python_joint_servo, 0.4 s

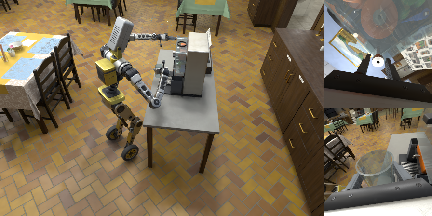R joints 14 51 -6 128 95 -61 -31, 396 -135 293, 34 85 -41, 93 -37 1, 78. L joints 93 25 -88 66 -45 5 -5, 707 14 452, 72 -70 0, 55 56 -63, 42. Torso joints 406. Base. Camera -709 -1548 1487, 46 56 -69, 79 -61 3
right.servo_j([0.239, 0.893, -0.103, 2.236, 1.665, -1.070, -0.535])
right.gripper.move(0.078)
left.servo_j([1.615, 0.444, -1.539, 1.157, -0.785, 0.080, -0.091])
left.gripper.move(0.042)
torso.move(0.406)
base.move(0.000, 0.000, 0.000)

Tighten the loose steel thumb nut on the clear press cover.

right.gripper.move(0.068)
left.servo_j([1.661, 0.444, -1.619, 1.156, -0.347, 0.064, 0.414])
